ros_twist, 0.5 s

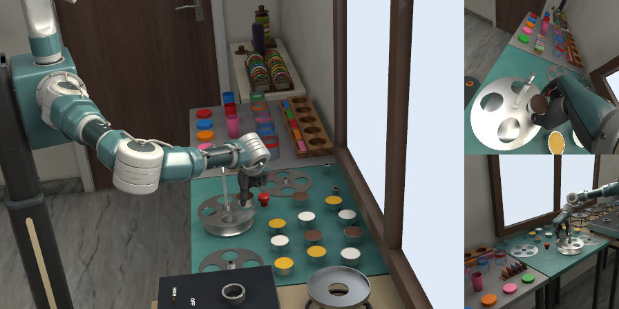R 471 -269 882, -15 8 -99, 51 86 0, 28, tips 15 18 124, 15 76 125, 6 45 63, -10 42 56, -22 42 51. Base. Camera 23 -1631 1745, 26 85 -46, 94 -34 -9

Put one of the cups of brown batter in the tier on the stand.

twist: {linear: {x: 0.000, y: 0.001, z: -0.023}, angular: {x: 0.00, y: 0.00, z: 0.00}}
gripper: {position: 0.013}
thumb: {thumb_x: 0.000, thumb_y: 0.000, thumb_z: 0.000}
index: {index_x: 0.000, index_y: 0.000, index_z: 0.000}
middle: {middle_x: 0.000, middle_y: 0.000, middle_z: 0.000}
ring: {ring_x: 0.000, ring_y: 0.000, ring_z: 0.000}
little: {little_x: 0.000, little_y: 0.000, little_z: 0.000}
cmd_vel: {linear: {x: 0.000, y: 0.000}, angular: {z: 0.000}}
